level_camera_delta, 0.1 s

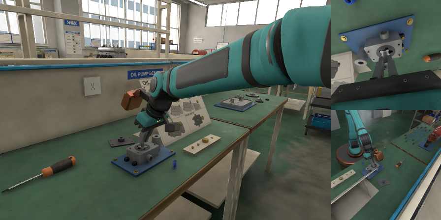R -67 306 657, -33 90 27, -63 0 -77, 11. Camera 390, 1 28 96, 100 -4 0

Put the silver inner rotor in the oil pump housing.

R500502500500500500489
